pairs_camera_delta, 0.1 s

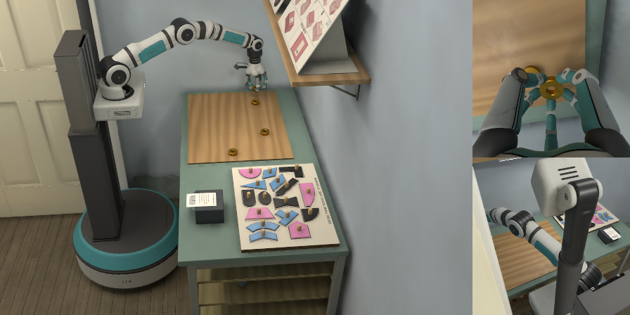R 104 -370 2608, 6 79 61, 89 -32 33, 37, tips 0 -25 146, 25 -8 146, 16 22 146, -16 22 146, -25 -8 146. Base. Camera 1353, -1 -80 -60

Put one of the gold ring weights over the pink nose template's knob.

position x=-4 y=+29 z=-45 rotation rx=-0.1 ry=+0.0 rz=+0.1 grip=-15 thumb thumb_x=+0 thumb_y=+13 thumb_z=-6 index index_x=-20 index_y=+5 index_z=-10 middle middle_x=-11 middle_y=-17 middle_z=-9 ring ring_x=+12 ring_y=-15 ring_z=-9 little little_x=+20 little_y=+8 little_z=-11 | base forward=+0 left=+0 turn_left=+0.0
